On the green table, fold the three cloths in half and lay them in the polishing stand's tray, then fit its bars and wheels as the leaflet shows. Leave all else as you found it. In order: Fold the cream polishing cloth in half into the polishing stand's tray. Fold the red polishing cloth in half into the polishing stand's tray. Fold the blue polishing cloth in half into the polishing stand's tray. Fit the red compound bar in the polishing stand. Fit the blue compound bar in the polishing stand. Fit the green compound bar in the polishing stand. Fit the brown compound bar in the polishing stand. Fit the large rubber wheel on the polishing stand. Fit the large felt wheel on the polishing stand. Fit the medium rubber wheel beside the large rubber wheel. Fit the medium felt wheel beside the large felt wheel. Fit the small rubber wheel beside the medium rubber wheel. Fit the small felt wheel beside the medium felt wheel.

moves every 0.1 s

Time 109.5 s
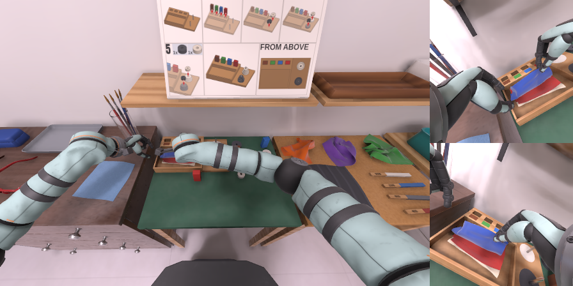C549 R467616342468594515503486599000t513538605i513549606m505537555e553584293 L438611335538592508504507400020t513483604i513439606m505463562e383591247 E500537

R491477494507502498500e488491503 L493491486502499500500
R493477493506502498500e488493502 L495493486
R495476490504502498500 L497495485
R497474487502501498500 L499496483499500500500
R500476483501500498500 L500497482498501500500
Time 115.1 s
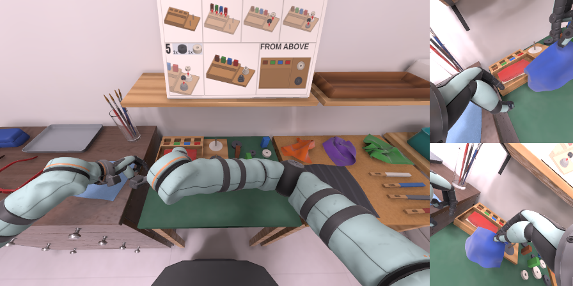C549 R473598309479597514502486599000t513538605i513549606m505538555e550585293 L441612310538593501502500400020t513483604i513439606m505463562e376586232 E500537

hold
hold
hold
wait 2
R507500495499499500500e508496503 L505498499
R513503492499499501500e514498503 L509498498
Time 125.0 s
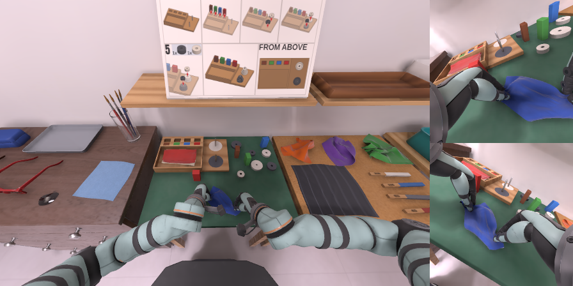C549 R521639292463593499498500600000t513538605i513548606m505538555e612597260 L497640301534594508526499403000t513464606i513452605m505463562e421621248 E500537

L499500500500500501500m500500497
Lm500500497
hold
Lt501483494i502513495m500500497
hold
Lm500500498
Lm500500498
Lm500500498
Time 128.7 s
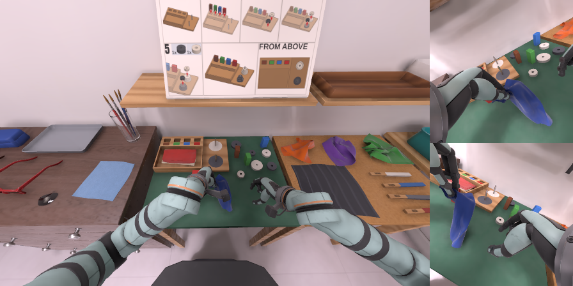C549 R535624298459591499498500600024t513514605i513564605m505537562e617603239 L501616303534594503510500401000t513464605i513452605m505462553e433620257 E500537

R505494506500500502500 L502477501500503500500e509494513
R504495506 L500478502500503500500e504490517
R503495506501500501500 L499479503e500488520
R498499500500500500500 L499500500500500500500
hold
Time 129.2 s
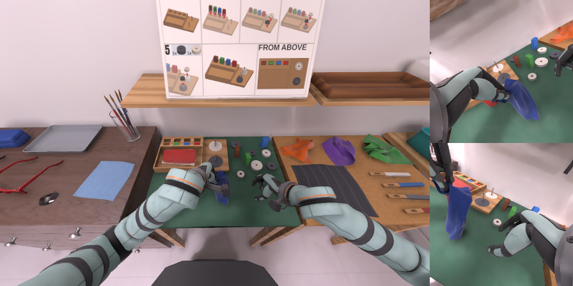C549 R537622301457590499498500600024t513514605i513564605m505537562e619601240 L502610304534594502508500400000t513464605i513452605m505462553e435618261 E500537

hold
R499499499
hold
hold
hold
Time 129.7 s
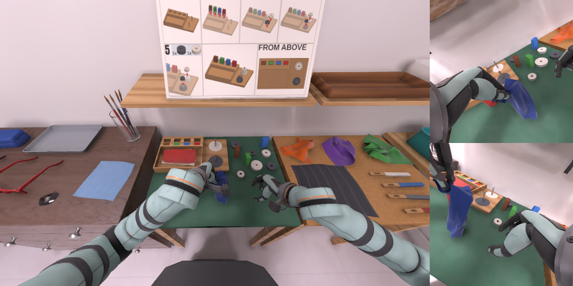C549 R537623300457590499498500600024t513514605i513564605m505537562e618601240 L502610304534594502508500400000t513464605i513452605m505462553e435618261 E500537

hold
hold
hold
hold
hold
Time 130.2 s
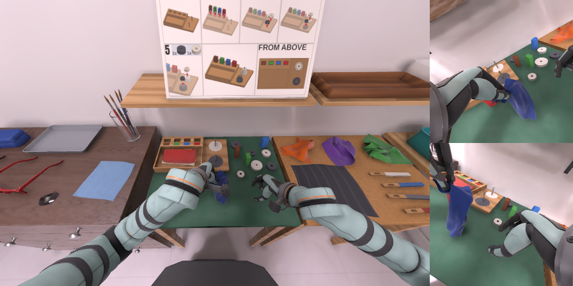C549 R537623300457590499498500600024t513514605i513564605m505537562e618601240 L502610304534594502508500400000t513464605i513452605m505462553e435618261 E500537

hold
hold
hold
R499496500 L499497499
R499489500e498493498 L499489499e499489499
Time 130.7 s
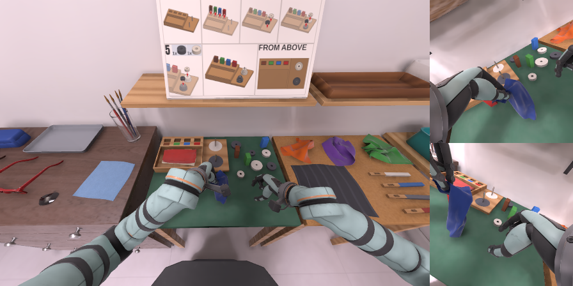C549 R537622300457590499498500600024t513514605i513564605m505537562e619601241 L502610304534594502508500400000t513464605i513452605m505462553e436618261 E500537

R499481499501500500500e496484495 L500480499e496477499
R500474498e497478495 L500474498e495471498
R499473497e497478498 L499474497e497472498
R499476499e497479499 L499476498e496473498
R499482500e496481497 L499482500e492474498
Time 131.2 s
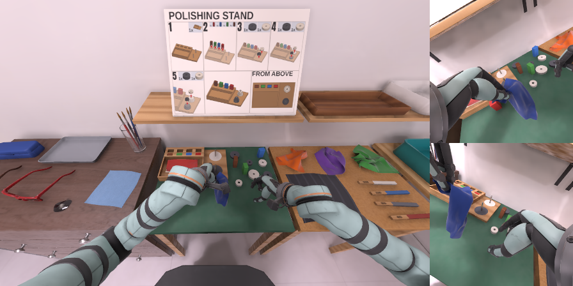C545 R537623308457590500498499600024t513514605i513564605m505537562e617604246 L502611311534594503508500400000t513464605i513452605m505462553e435619268 E500537

R499490500499500500500e496485494 L499490501e489477496
R499498500 L499497500
R500500499 L499500499
hold
hold
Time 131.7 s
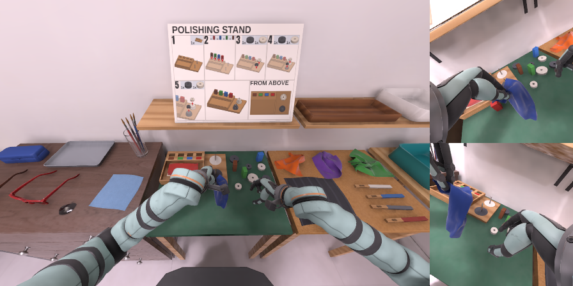C544 R537626310457590499498500600024t513514605i513564605m505537562e616604246 L502614314534594502508500400000t513464605i513452605m505462553e432617268 E500537

R499498499
hold
hold
hold
hold
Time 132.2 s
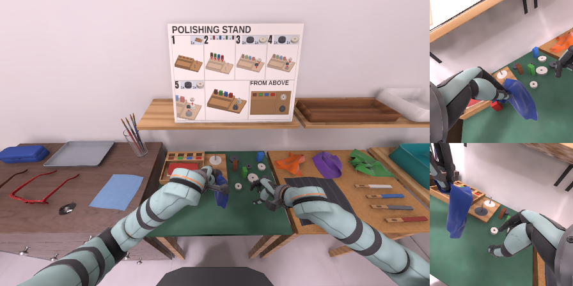C544 R537626310457590499498500600024t513514605i513564605m505537562e616604246 L502614314534594502508500400000t513464605i513452605m505462553e432617268 E500537

hold
hold
hold
hold
hold
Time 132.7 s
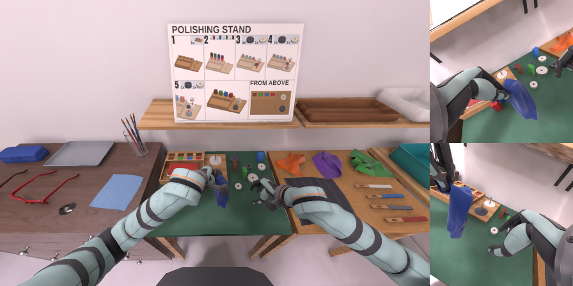C544 R537626310457590499498500600024t513514605i513564605m505537562e616604246 L502614314534594502508500400000t513464605i513452605m505462553e432617268 E500537

hold
hold
hold
R503499499500500499500 L506502498500501500500
R507500498 L513505497
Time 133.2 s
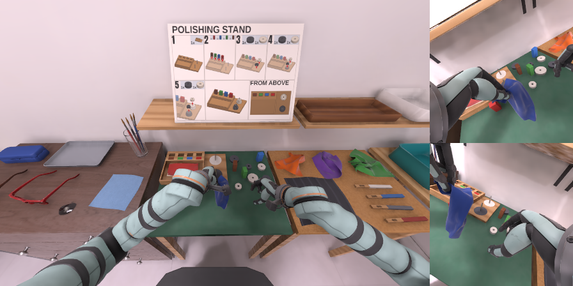C544 R538626310457590499498500600024t513514605i513564605m505537562e617604246 L503615313534594502507500400000t513464605i513452605m505462553e433617268 E500537

R509501497 L516507497500502500500
R510501497 L515508497500502499500
R509502498 L512509497500502499500
R507503499 L509511497500502500500
R504503499 L506512497500502500500
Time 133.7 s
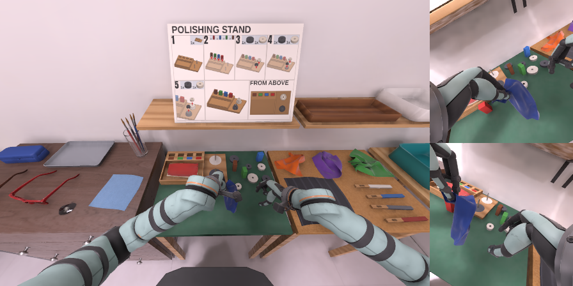C544 R543628309457590499498500600024t513514605i513564605m505537562e620601241 L511621312534594501503499400000t513464605i513452605m505462553e435617269 E500537

R502503498500500499500 L502513498500502500500
R500504499 L497515497e486499498
R499505499 L493517496e482500496
R499505499 L489518495
R499505499 L487519494
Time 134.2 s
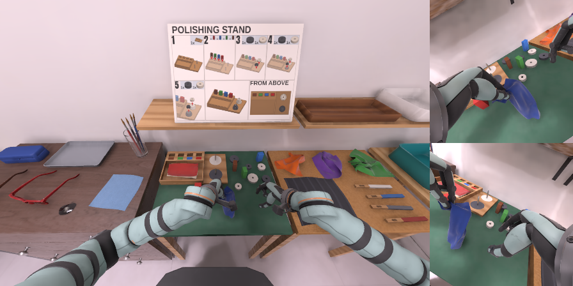C544 R543632309458591499498500600024t513514605i513564605m505537562e620602240 L508631311534594500502499400000t513464605i513452605m505462553e428618266 E500537

R498505499 L487518495
R497504498 L486516495
R495503498 L484516496
R491502498 L484515497
R488502498500500499500 L483515497
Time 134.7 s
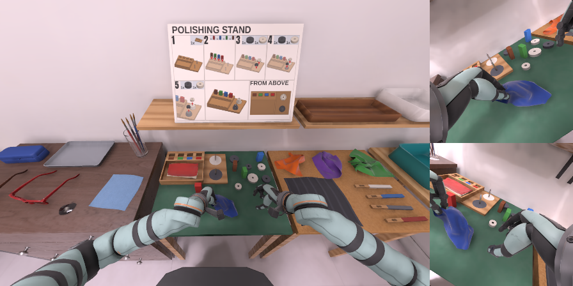C544 R540634308458591499498500600024t513514605i513564605m505537562e618605239 L500641309534594500502499400000t513464605i513452605m505462553e418618261 E500537

R487502498 L481514497
R486502498 L480514497e478494493
R485502497501500499500 L481513497
R486502497 L482512497
R486503497500500499500 L482511497
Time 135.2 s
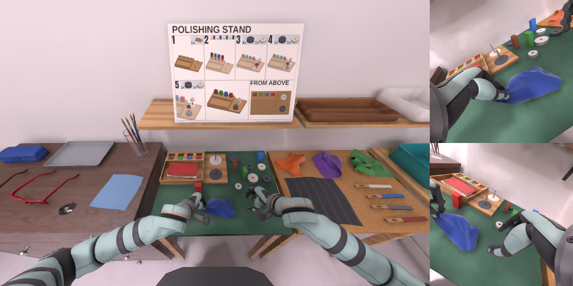C544 R533636307460592499498500600024t513514605i513564605m505537562e612611241 L490649307534594500502499400000t513464605i513452605m505462553e408616255 E500537

R485504497500500499500 L481511497
R484504497500500498500 L481512497
R483504498 L482510497
R483504497500500499500 L483508497e484491494
R484504497500500499500 L483505497
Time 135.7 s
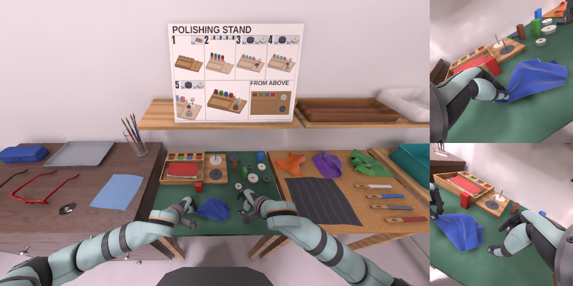C544 R524640306462593499498500600024t513514605i513564605m505537562e603617244 L480655306534594500502499400000t513464605i513452605m505462553e399612250 E500537

R486504497500500499500 L483503497
R486504497 L484503497
R487503497 L485502497
R488502497 L486500497
R489502497 L487499498
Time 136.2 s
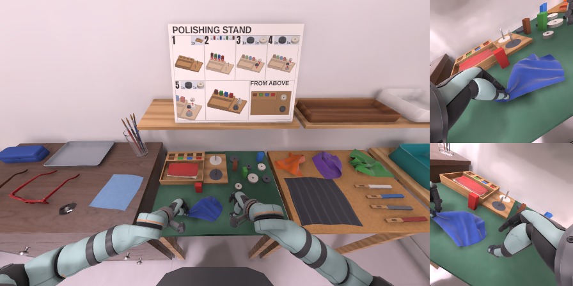C544 R517642305463593499498500600024t513514605i513564605m505537562e596621244 L472657305534594500502499400000t513464605i513452605m505462553e392608247 E500537

R494501498 L492499499
hold
hold
hold
hold
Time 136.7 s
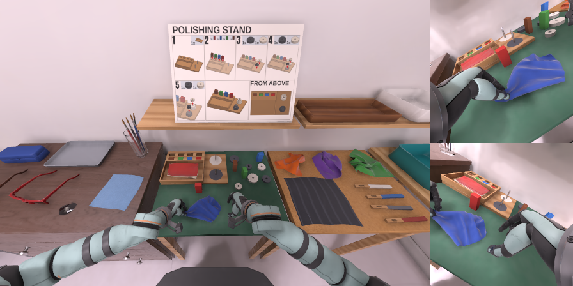C544 R516643305463593499498500600024t513514605i513564605m505537562e595621244 L471657305534594500502499400000t513464605i513452605m505462553e391607246 E500537

R493499498500502500500t500503500i500498500
R486500498500504500500t500504500i500497500
R483501498500504500500t500508499i500493499m500500498e481508502
R482503498500505500500t500501500i500499500m500500501e480508501
R482505498500506500500m500500501
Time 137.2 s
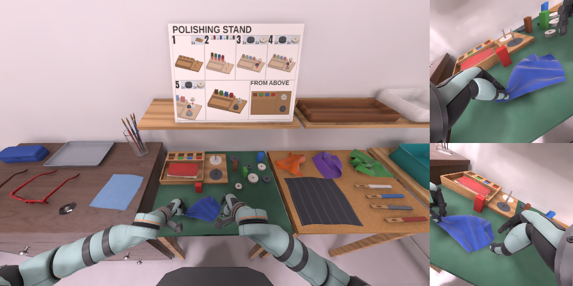C544 R508644304463593502506501600016t513519604i513560605m505537562e586625244 L471657305534594500502499400000t513464605i513452605m505462553e391607246 E500537

R482506498500506500500t500498500
R482508497500505500500t500499500
R483509498500505500500
R485510499500504500500
R488511499501503500500
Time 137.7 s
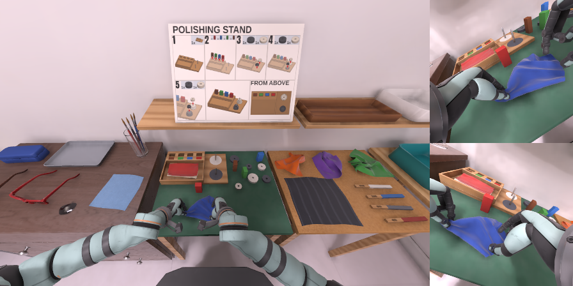C544 R499650304464593505515501599019t513518604i513561605m505537563e575628242 L471657305534594500502499400000t513464605i513452605m505462553e391607246 E500537

R490513499
R491514499e498499505
R493513499
R495512500
hold
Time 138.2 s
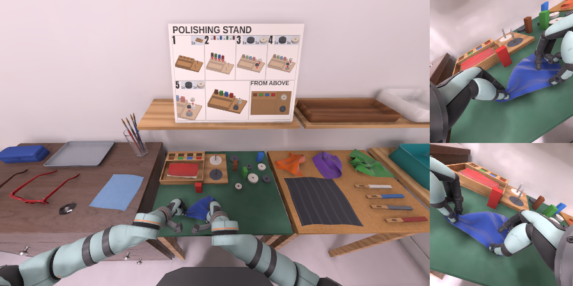C544 R494658304464593506516500599019t513518604i513561605m505537563e572628243 L471657305534594500502499400000t513464605i513452605m505462553e391607246 E500537

R500501499
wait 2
Rt500502500i500498500
Rt500504500i500496500
Rt500501500i500498500
Rt500505499i500496499m500500499
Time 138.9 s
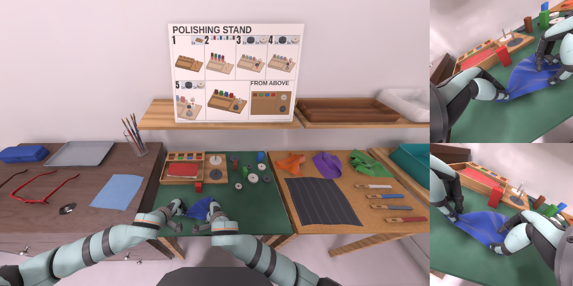C544 R494658304464593506516500599015t513520604i513559605m505537563e572628243 L471657305534594500502499400000t513464605i513452605m505462553e391607246 E500537

Rt501509498i501491498m500500497
Rt501512497i501489497
R501499499m500500497
Rt500507499i500494499m500500497
R502498498
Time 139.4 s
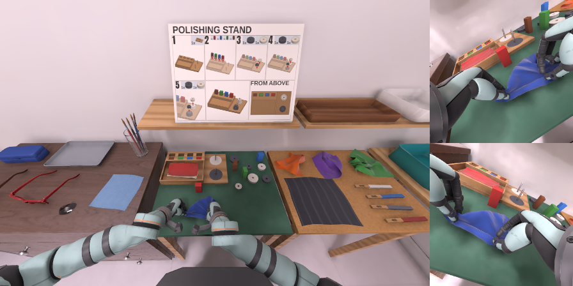C544 R495658304464593506516500599000t514532602i514547603m506537558e573628243 L471657305534594500502499400000t513464605i513452605m505462553e391607246 E500537

Rt500502500m500500497
R501499499t500499501i500500501
Ri500502501m500500497
Rt499497501i499503501
Rt499497501i499503501m499500500
Rm500500502
Rt500498501i500502501m500500503
Rt500498501i500502501m500500503
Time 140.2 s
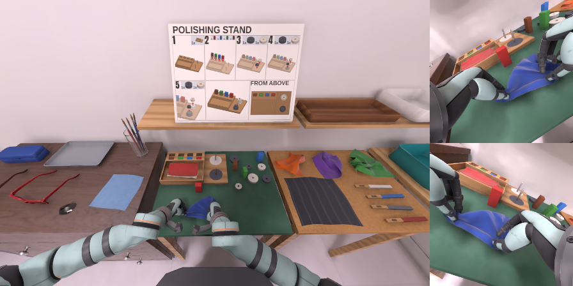C544 R495658304464593506516500599001t513530603i513550604m505537556e573628243 L471657305534594500502499400000t513464605i513452605m505462553e391607246 E500537

R501499499m500500503
R501500499
R501502499m500500502
R501503499
hold
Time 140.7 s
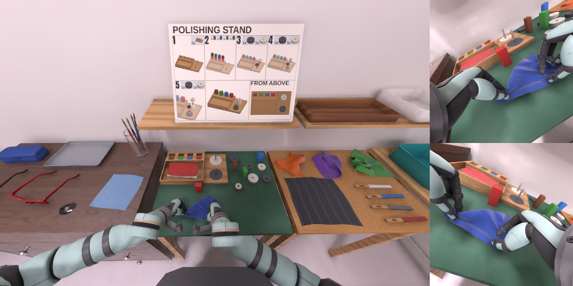C544 R495659303464593506516500599003t513528604i513551605m505537559e573628243 L471657305534594500502499400000t513464605i513452605m505462553e391607246 E500537

Rm500500501
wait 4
Rt500503499i500496499
Rt500508498i501492498m500500499
Rt501512496i502488496m500500497
hold
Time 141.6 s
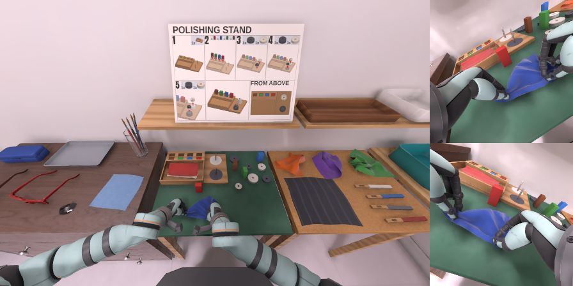C544 R495659303463593506516500599000t514533603i514545604m505537559e573628243 L471657305534594500502499400000t513464605i513452605m505462553e391607246 E500537

Rt500508497i501493497m500500497
Rm500500497
R500500500
Rt500508497m500500497
hold
Rm500500498
R501501500m500501498
hold
R501500500
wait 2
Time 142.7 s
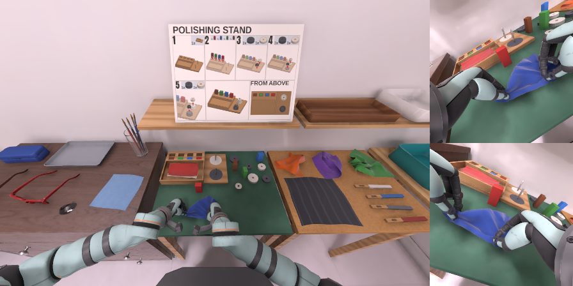C544 R495659304463593506516500599000t514534603i514545603m506538553e573628243 L471657305534594500502499400000t513464605i513452605m505462553e391607246 E500537

R501497500500499500500 L501496500
R501494501 L501494500
R500492501500499500500i501493497 L501493500
R500490501500498501500 L501492501
R500489501 L500492501
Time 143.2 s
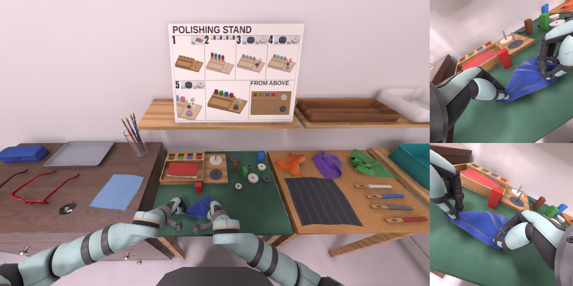C544 R495656304463593505514500599000t514534603i514545603m506538553e573628244 L471654305534594500502499400000t513464605i513452605m505462553e391606247 E500537

R501489501500499500500 L500492501
R501488502500498500500 L501492501
R500489502 L501492501e498496505
R501491501500499500500 L501492501e497495506
R501492501 L501493500e499497503
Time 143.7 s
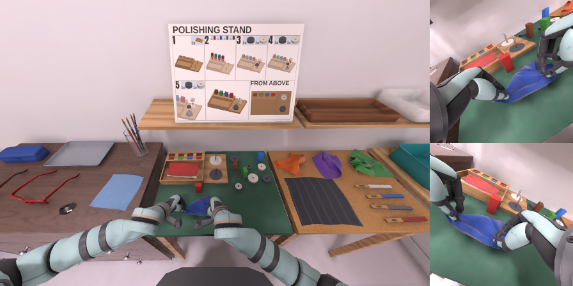C544 R495651305463593503511501599000t514534603i514545603m506538553e573628245 L471651306534594500502499400000t513464605i513452605m505462553e390604249 E500537

L501496500e499499501
R500497500
hold
hold
R501493500501499500500 L501493500
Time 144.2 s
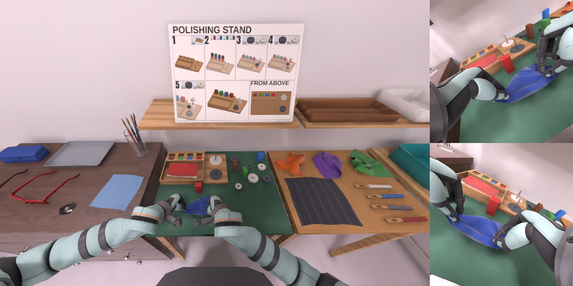C544 R495650306463593503511501599000t514534603i514545603m506538553e572628246 L471650307534594500502499400000t513464605i513452605m505462553e390604249 E500537

R501488501 L501487501
R501485502500498500500e499499507 L500484501
R500482503e498498509 L500482502
R500481504500499500500e497498509 L500481503
R500480504500498500500e499496513 L500480503
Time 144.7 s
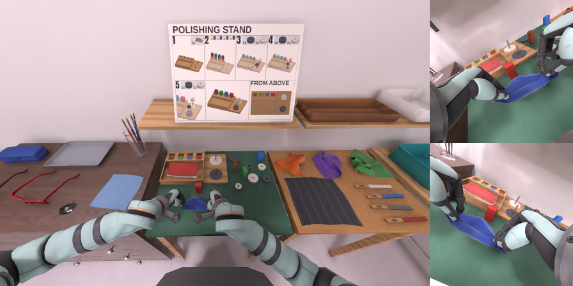C544 R495642308463593503508500600000t514534603i514545603m506538553e571627249 L471642308534594500502499400000t513464605i513452605m505462553e389601252 E500537

R501479504500498500500e502494518 L501479503
R501478505500498500500e500494516 L501478503
R500478505e495496512 L500478504
R500478505500499501500e497495515 L500478504
R500478505500499501500e500492519 L500478505
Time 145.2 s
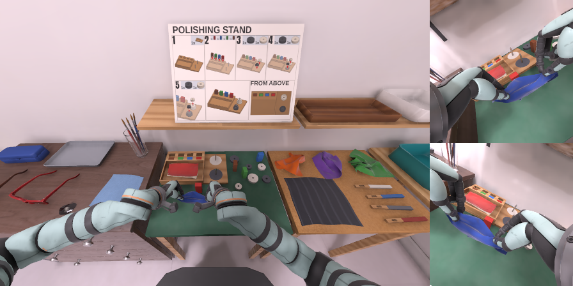C544 R495632310463593502505500600000t514534603i514545603m506538553e570624257 L471632310534594500502499400000t513464605i513452605m505462553e387596257 E500537

R500478505500499500500e498492518 L500478505
R500479505500499500500e498491518 L500479505
R500480505500499500500e500490520 L501480505
R500481505500499500500e498491516 L501481504
R501483505500499500500e495494511 L500483504
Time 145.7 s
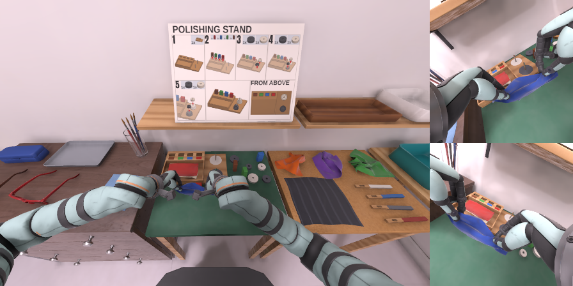C544 R494620314462593501503501600000t514534603i514545603m506538553e569619267 L470620313534594500502499400000t513464605i513452605m505462553e387591263 E500537

R500484504500499500500e497494511 L500484504
R500486503500499500500e499493512 L500486503
R500491501e501495507 L501491501
hold
hold
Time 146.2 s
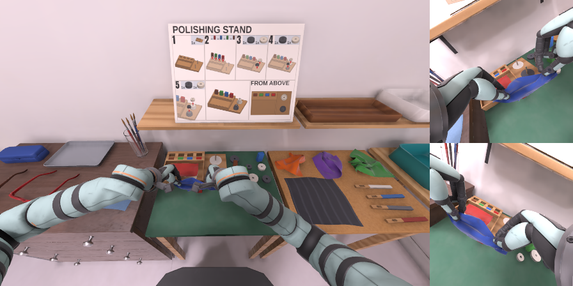C544 R494615315462593500502501600000t514534603i514545603m506538553e568617271 L470615315534594500502499400000t513464605i513452605m505462553e387587265 E500537

R501499499
hold
hold
hold
R502499499 L501499500
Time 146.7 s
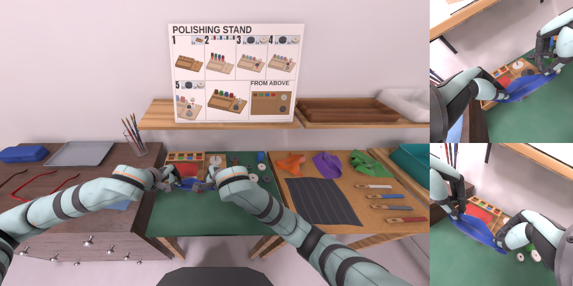C544 R494615316463593500502501600000t514534603i514545603m506538553e568617271 L470615315534594500502499400000t513464605i513452605m505462553e387588265 E500537

hold
R501498499
hold
hold
hold
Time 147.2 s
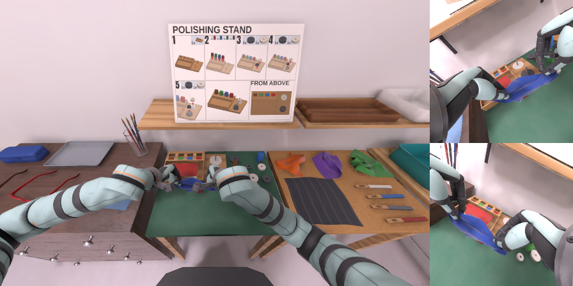C544 R495615316463593500502501600000t514534603i514545603m506538553e569617271 L470615315534594500502499400000t513464605i513452605m505462553e387588266 E500537

hold
hold
hold
hold
hold
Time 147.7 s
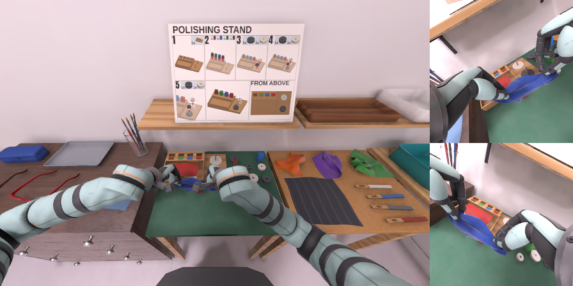C544 R494615316463593500502501600000t514534603i514545603m506538553e569617271 L470615315534594500502499400000t513464605i513452605m505462553e387588266 E500537

hold
hold
hold
hold
R502498501503500500500 L502498501504500500500
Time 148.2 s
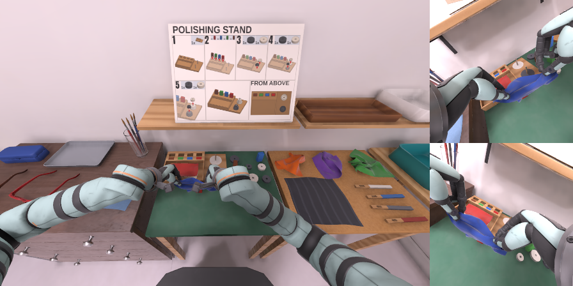C544 R495615316463593501502500600000t514534603i514545603m506538553e569617271 L470615315534594501502500400000t513464605i513452605m505462553e387588266 E500537

R504498503507500500500 L504497502507500500500
R505497504509499500500 L505497503508500500500
R506497504509499500500 L506498504509500500500
R506498505510500500500 L506498505510500500500
R506497506511500500500 L506497506511500500500
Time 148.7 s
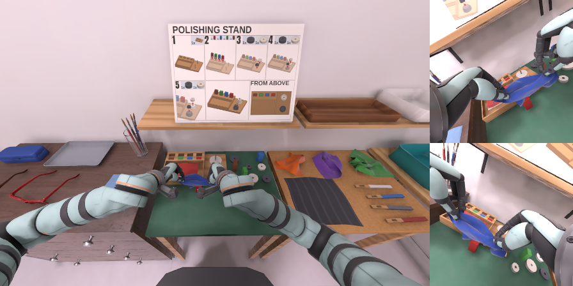C544 R497615319463592515501485599000t514534603i514545603m506538553e575616271 L473614318534593515502515401000t513463605i513452605m505462553e389592264 E500537

R506497506512499500500 L506497506512500500500
R506497506512499500500 L506497506512500500500
R507497506512499500500 L507498505512500500500
R507498506512499500500 L507498505512500500500
R506498506511499500500e516494501 L506497506512500500500
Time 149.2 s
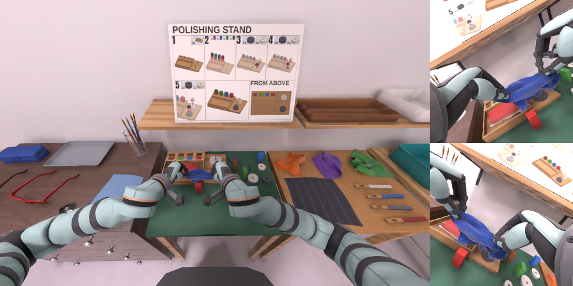C544 R500614324462585536499461592000t514534603i514545603m506538553e584613271 L476613323534587537501539408000t513463605i513452606m505462553e392599261 E500537

R506498505511500500500e514494502 L506498506511500500500
R506498505511500501500e513495500 L506498505511500500500
R505498505510499501500 L505497505510500500500
R504498504508499500500 L504498504509500500500
R504498503507500500500 L504499503507500500500e502502499
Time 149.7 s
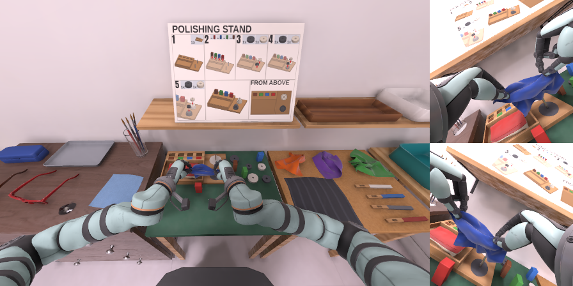C544 R503613327462577550499445584000t514534603i514545603m506538553e590611271 L478613327534578552501555416000t513463605i513452606m505462553e394603259 E500537

L503498501504500500500
R501498500 L501498500
hold
hold
hold
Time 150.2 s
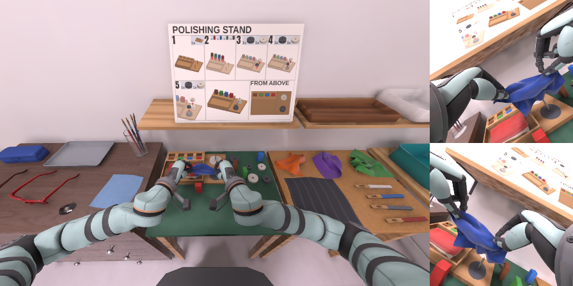C544 R503613328462576552499443582000t514534603i514545603m506538553e591610270 L479613328534577554501557418000t513463605i513452606m505462553e395603260 E500537

hold
L500498498
hold
hold
hold
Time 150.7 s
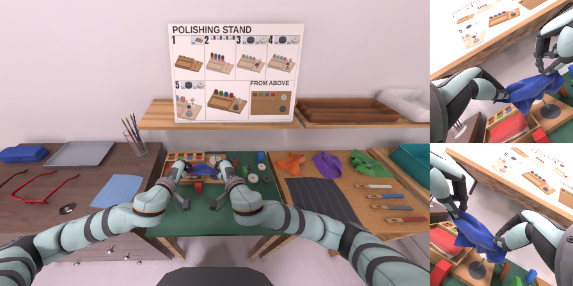C544 R503613328462576552499443582000t514534603i514545603m506538553e591610270 L479613327534577554501557418000t513463605i513452606m505462553e395603260 E500537

hold
hold
hold
hold
R506502501498500500500 L506502500498500500500
R512505502495500500500 L512505502495500500500
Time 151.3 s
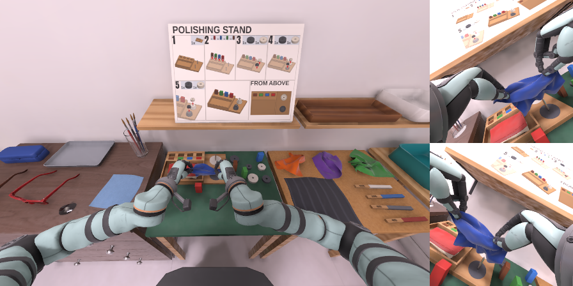C544 R504613328462577551499444583000t514534603i514545603m506538553e592610270 L480613328534578553501556417000t513463605i513452606m505462553e396604260 E500537

R515507503494500500500 L514507503494500500500
R515509503493500500500 L515508503493500500500
R515511502492500500500 L515510503492500500500
R515512502492500499500 L515511502492500500500e514503511
R514513502492500499500 L514513501492500500500e513502511
